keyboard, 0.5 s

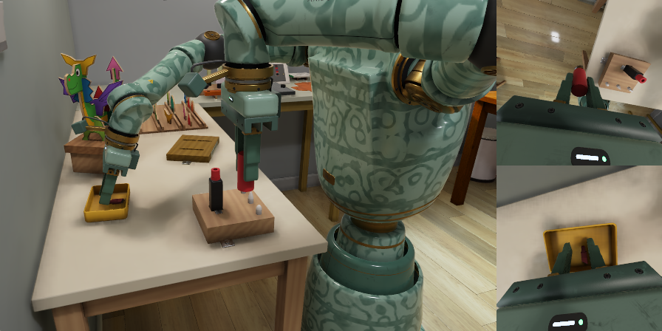R -307 394 755, -33 94 -12, -33 0 94, 30. L 3 227 530, 1 100 0, -33 0 94, 25. Base. Camera 426, 1 39 92, 100 -2 0

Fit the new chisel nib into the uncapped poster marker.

R> d3 r26 l1 L> x25
